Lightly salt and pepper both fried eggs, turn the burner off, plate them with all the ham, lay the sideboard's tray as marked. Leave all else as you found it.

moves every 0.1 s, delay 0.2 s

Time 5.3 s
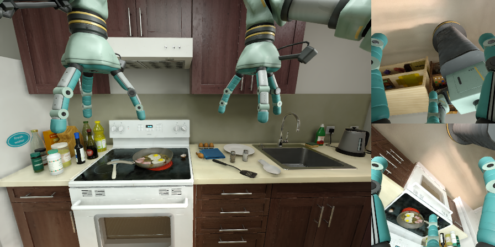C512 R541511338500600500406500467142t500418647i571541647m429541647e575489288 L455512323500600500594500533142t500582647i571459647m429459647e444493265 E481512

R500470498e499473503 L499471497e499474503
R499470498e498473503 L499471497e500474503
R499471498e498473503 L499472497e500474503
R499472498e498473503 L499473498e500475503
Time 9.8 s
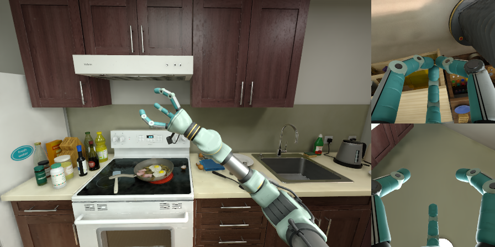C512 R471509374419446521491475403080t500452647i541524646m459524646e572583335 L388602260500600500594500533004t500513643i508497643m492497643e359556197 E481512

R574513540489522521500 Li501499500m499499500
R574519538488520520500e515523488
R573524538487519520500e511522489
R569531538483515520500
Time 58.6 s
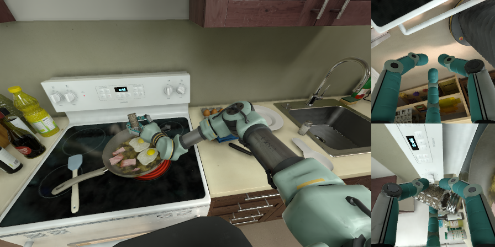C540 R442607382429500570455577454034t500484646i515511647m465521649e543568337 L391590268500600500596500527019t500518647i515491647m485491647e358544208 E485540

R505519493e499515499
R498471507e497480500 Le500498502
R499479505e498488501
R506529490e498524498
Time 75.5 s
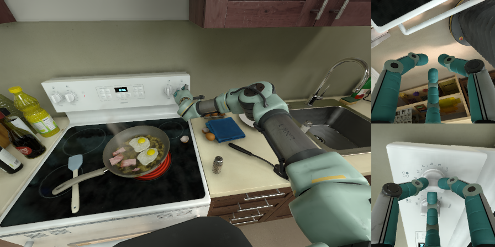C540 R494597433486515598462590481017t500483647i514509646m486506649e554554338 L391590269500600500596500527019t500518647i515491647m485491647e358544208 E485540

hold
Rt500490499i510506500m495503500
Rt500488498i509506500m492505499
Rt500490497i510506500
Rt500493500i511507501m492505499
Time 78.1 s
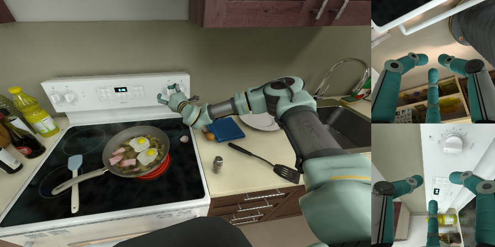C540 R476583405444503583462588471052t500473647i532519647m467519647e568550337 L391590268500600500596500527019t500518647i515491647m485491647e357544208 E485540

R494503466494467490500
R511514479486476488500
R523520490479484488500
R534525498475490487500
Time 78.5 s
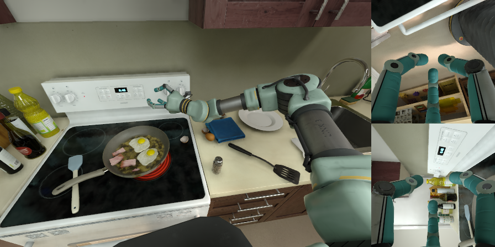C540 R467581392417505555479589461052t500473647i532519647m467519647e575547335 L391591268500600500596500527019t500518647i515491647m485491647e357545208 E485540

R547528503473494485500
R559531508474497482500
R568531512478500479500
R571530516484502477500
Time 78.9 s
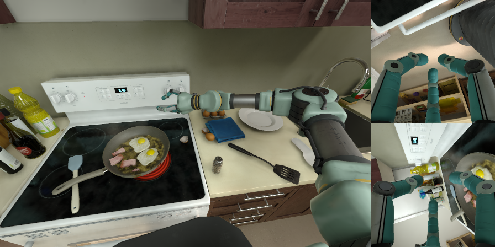C540 R478591390413533536502575434052t500473647i532519647m467519647e586554332 L391591268500600500596500527019t500518647i515491647m485491647e357545208 E485540

R573527521491505476500
R575525524495508475500
R577523526497510475500
R579520525497512476500
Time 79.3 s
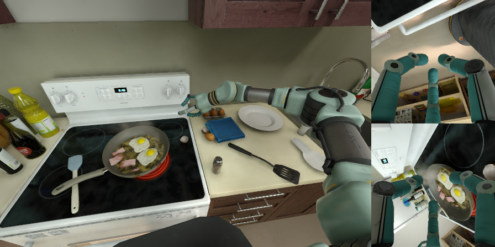C540 R502602396426560530517560422052t500473647i532519647m467519647e593554328 L390591268500600500596500527019t500518647i515491647m485491647e357545207 E485540

R580517523497514478500e503481497
R581514520496516479500
R582511517496517480500
R583509514495519480500
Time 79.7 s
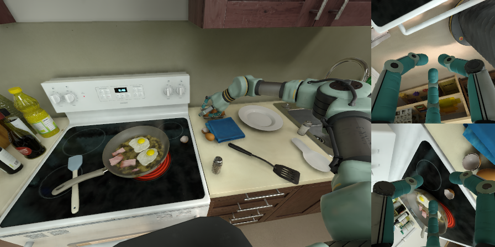C540 R529610405449578536521552417052t500473647i532519647m467519647e596547326 L390591268500600500596500527019t500518647i515491647m485491647e357544207 E485540

R584507510495520481500e504494497
R583505507494521482500e504499497
R577503503495520484500e504502499
R566502501495517486500e502504499
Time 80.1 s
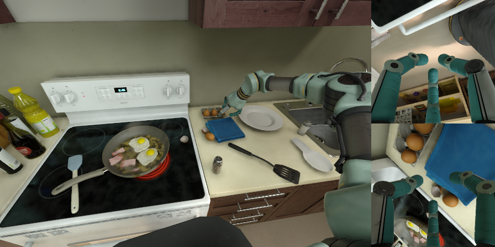C540 R557613410476589540512543411052t500473647i532519647m467519647e598542324 L390590268500600500596500527019t500518647i515491647m485491647e357544208 E485540

R549501499497513490500
R532500498498509493500
R516499498
hold
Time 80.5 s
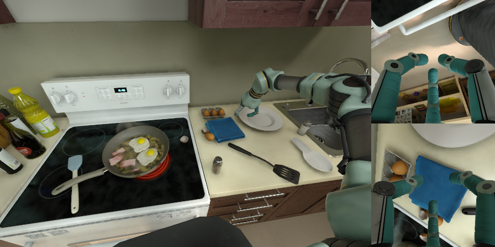C540 R579615411497593538501538407052t500473647i532519647m467519647e600543323 L390591269500600500596500527019t500518647i515491647m485491647e357545208 E485540

hold
R500498499
hold
hold
B500495501
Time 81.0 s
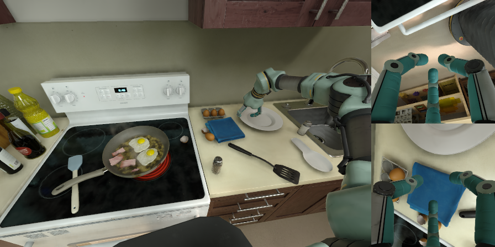C540 R582615411501593537499537407052t500473647i532519647m467519647e601543323 L390591268500600500596500527019t500518647i515491647m485491647e357545208 E485540

B499485502
B498471503
B497458505
B497448506
B496441507
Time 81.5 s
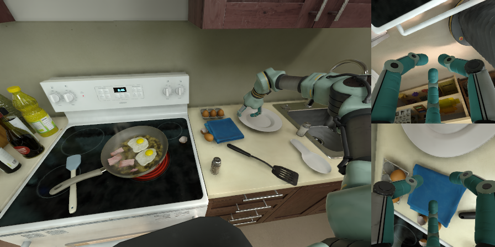C540 R583614411501593537500537407052t500473647i532519647m467519647e604543323 L391591269501600500596499527019t500518647i515491647m485491647e360544208 E485540

B496439507
B496440507
B496447507
B497456506
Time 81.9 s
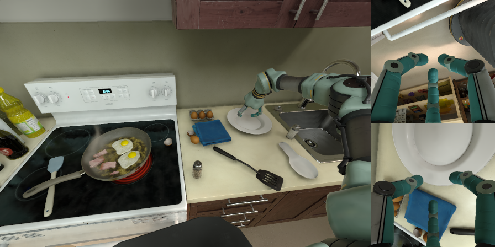C540 R582615411500593537499537407052t500473647i532519647m467519647e600543323 L391590269500600500596500527019t500518647i515491647m485491647e356544208 E485540

B498467504
B499480502
hold
hold
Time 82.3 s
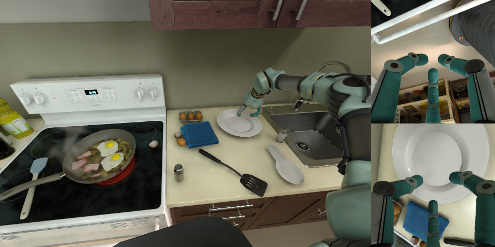C540 R581615411500593537499537407052t500473647i532519647m467519647e599543323 L389590268500600500596500527019t500518647i515491647m485491647e355545207 E485540

hold
hold
hold
hold
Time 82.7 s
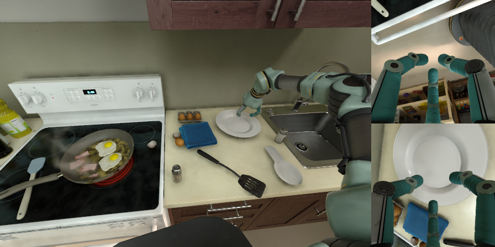C540 R581615411501593537500537407052t500473647i532519647m467519647e600542323 L390591268500600500596500527019t500518647i515491647m485491647e356545207 E485540

hold
hold
hold
hold
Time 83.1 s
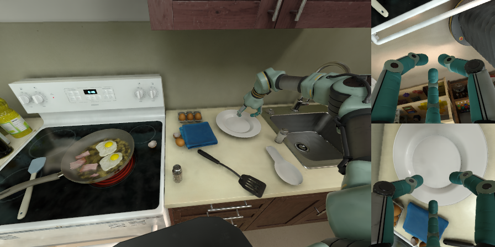C540 R582615411501593537499537407052t500473647i532519647m467519647e601543323 L390591268500600500596500527019t500518647i515491647m485491647e357545208 E485540

R499503498
R499511499
R499524499
R498535500
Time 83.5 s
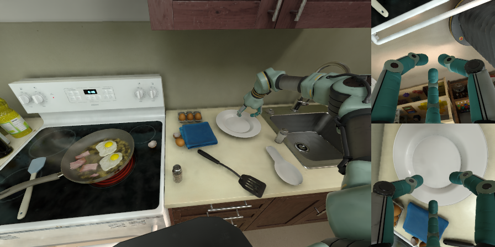C540 R582615411501593537499537407052t500473647i532519647m467519647e601543323 L390591269500600500596500527019t500518647i515491647m485491647e357545208 E485540

R498543500
R498546500
R499541499
R499534499
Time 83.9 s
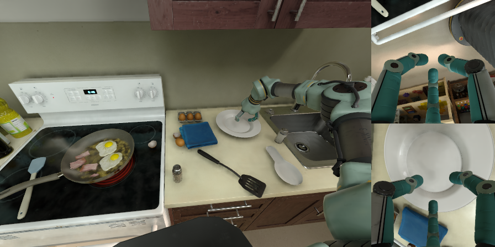C540 R581625411501593537500537407052t500473647i532519647m467519647e599548325 L390591269500600500596500527019t500518647i515491647m485491647e357545208 E485540

R500525498
R500518498
R500510498
R500505499
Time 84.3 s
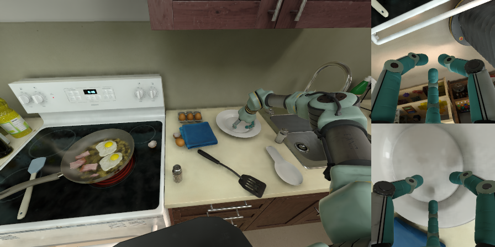C540 R581638412501593537500537407052t500473647i532519647m467519647e597556326 L390591268500600500596500527019t500518647i515491647m485491647e357545207 E485540

R500501499
hold
hold
Rm501500500
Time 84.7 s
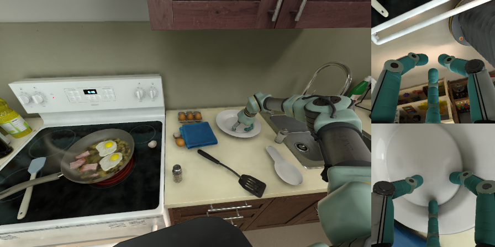C540 R581641412500593537499537407052t500473647i532519647m467519647e596558327 L390591268500600500596500527019t500518647i515491647m485491647e357545208 E485540

hold
R500499498
hold
Ri501500500m500500501
R500499498
Ri501501500m499501501
hold
Rm498503500
Ri499500500m497503499
R500500499m496504499
R500501499i499499500
Ri499499500
R500501498m500501501
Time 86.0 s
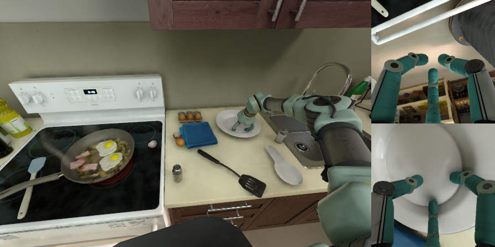C540 R581641412501593537499537407053t500473647i533519647m467520646e596558327 L390591269500600500596500527019t500518647i515491647m485491647e357545208 E485540

R500501496m501501502
R500501492i500501501m503500503
R501501488i501502501m503500503
R501501481i502503501
R501502474i502504500m501505501
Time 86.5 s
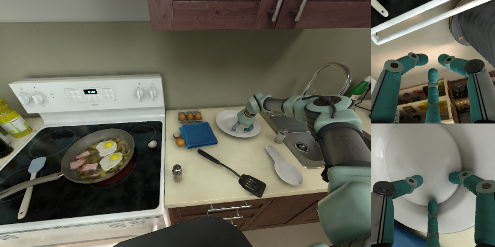C540 R580641411500593537499537407051t500473647i532518646m467518646e597558326 L390591269500600500596500527019t500518647i515491647m485491647e357545208 E485540

R500502468i503505500m498509500
R501502463i503508500m495512498e525495483
R501502461i504510500m496512497e526498481
R501502460i504510501m495510497e524500481
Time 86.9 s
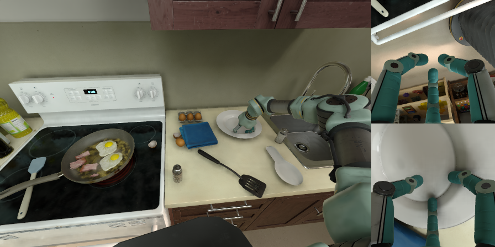C540 R580641405500593538499538407048t500473647i532517646m471516648e603555323 L390591268500600500596500527019t500518647i515491647m485491647e357545207 E485540

R500502460
R500503460
R500503460e522504480
R500503460
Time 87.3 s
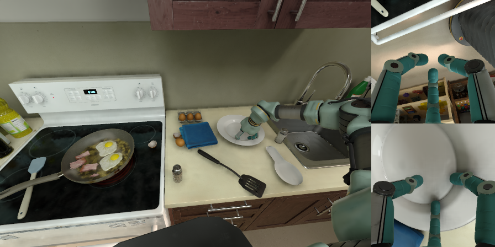C540 R580641393501593538500538407052t500473647i531520646m470523644e611554316 L390591269500600500596500527019t500518647i515491647m485491647e357545208 E485540

R501503462
R501503464
R501503470
R501503477
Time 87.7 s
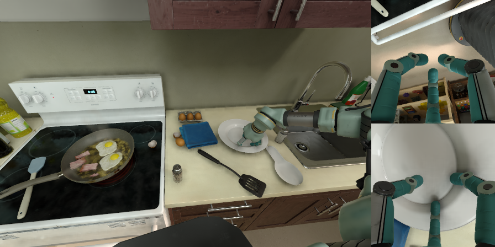C540 R580641383501593538500538407052t500473647i531520646m470523644e619554309 L390590269500600500596500527019t500518647i515491647m485491647e357544208 E485540

R501499485
R501492491
R501481495
R501468497i501494500m500488503
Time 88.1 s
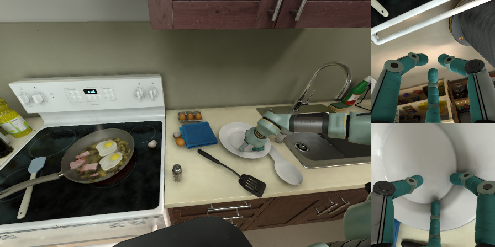C540 R580641374501593538500538407052t500473647i531521646m470523644e622554305 L390590269500600500596500527019t500518647i515491647m485491647e357544208 E485540

R501462498i499490499m500490503
R500465499i498493499m501494502
R500475499i498499500
Ri499502500
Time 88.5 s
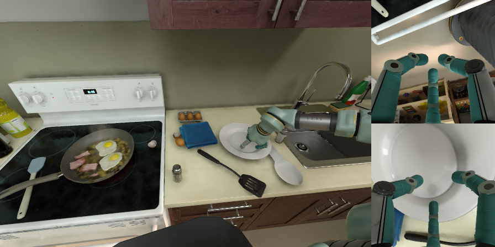C540 R580633373501593537499537407053t500473647i534519647m466518646e624552302 L390590269500600500596500527019t500518647i515491647m485491647e357544208 E485540

hold
hold
hold
hold
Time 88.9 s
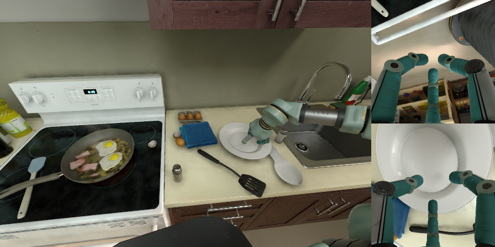C540 R580627373501593537499537407052t500473647i533518647m467518647e625551301 L390590269500600500596500527019t500518647i515491647m485491647e357544208 E485540

R497499498500497500500
R494499497499492500500
R487499495498482500500
R481499493497473499500e495495506
R475499492496464498500
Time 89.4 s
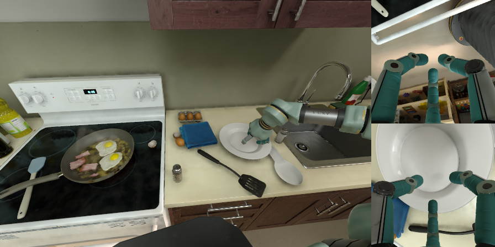C540 R579627373499593537502537407052t500473647i533519646m467518647e625551301 L390590269500600500596500527019t500518647i515491647m485491647e357544208 E485540

R471499491495458498500
R468500491495454497500
R466500490495453497500
R466500490495453496500
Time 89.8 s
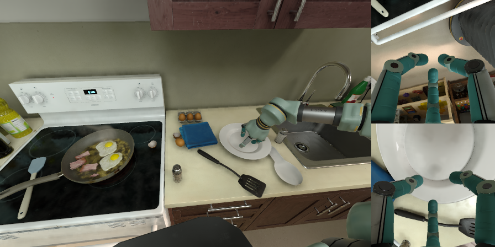C540 R571628370489595530536532413052t500473647i533519646m467518647e624549303 L390591269500600500596500527019t500518647i515491647m485491647e357544208 E485540

R466500490496453495500
R466500490497453495500e472489527
R466500490498453494500e470488527
R466499490498453494500
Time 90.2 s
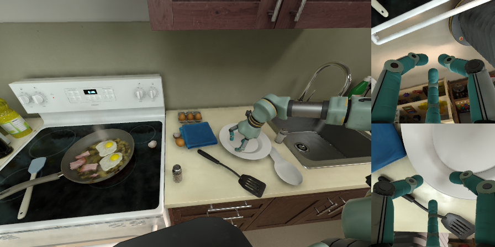C540 R560628367480597516578525442052t500473647i533519646m467518647e618548309 L390591269500600500596500527019t500518647i515491647m485491647e357544208 E485540

R466499489499453494500
R466499489500453494500
R466500489500452494500
R466500489501452493500
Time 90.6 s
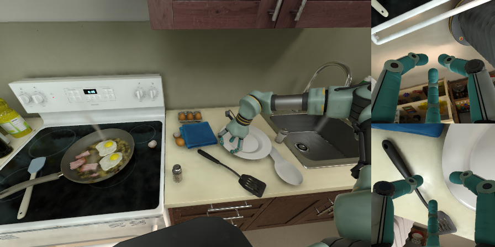C540 R549628363482598503598518491052t500473647i533519646m467518647e608543318 L390590269500600500596500527019t500518647i515491647m485491647e357544208 E485540

R466500489502453494500
R468500490503457495500
R472500491503462496500
R480500492502471497500
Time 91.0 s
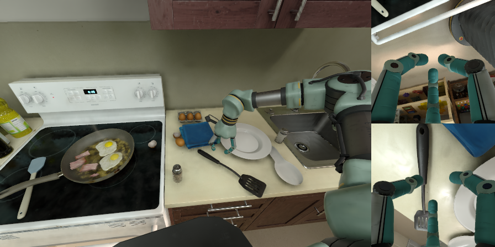C540 R539629360489599496592512538052t500473647i533519646m467518647e596541325 L390590269500600500596500527019t500518647i515491647m485491647e357544208 E485540

R487500494501481498500
R494499497501490499500
hold
hold
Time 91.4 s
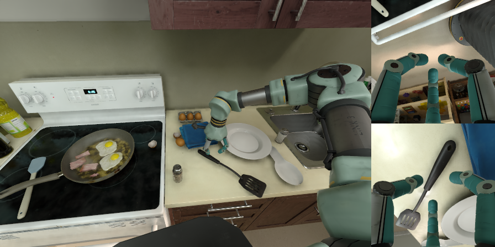C540 R530629357496600496567506574052t500473647i533519646m467518647e588539329 L391591269500600500596500527019t500518647i515491647m485491647e357544208 E485540

R501499499
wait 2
R501503500
R502508502
R503517503
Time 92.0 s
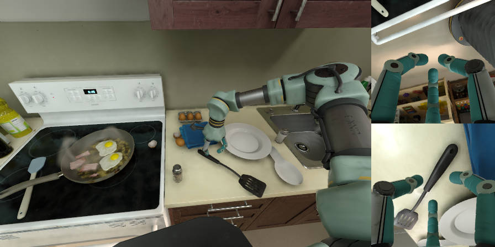C540 R529629357496600496564505577052t500473647i533519646m467518647e587539330 L390590269500600500596500527019t500518647i515491647m485491647e357544208 E485540

R503524504
R503527502499500500500
R502527501
R501523500
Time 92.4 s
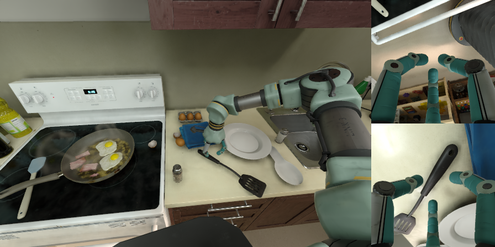C540 R529635358496600496564505576052t500473647i533519646m467518647e586542331 L390590269500600500596500527019t500518647i515491647m485491647e357544208 E485540

R500518499
R500512498
R500507497e500512501
hold
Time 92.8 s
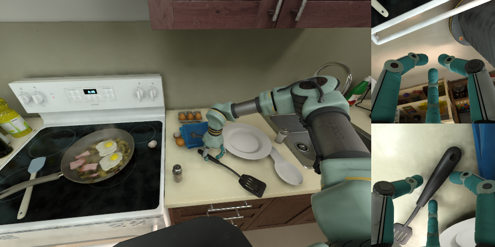C540 R529643359496600495564506576052t500473647i533519646m467518647e585547332 L390590268500600500596500527019t500518647i515491647m485491647e357544208 E485540

R500501498
Rm500501500
hold
Rm500501500
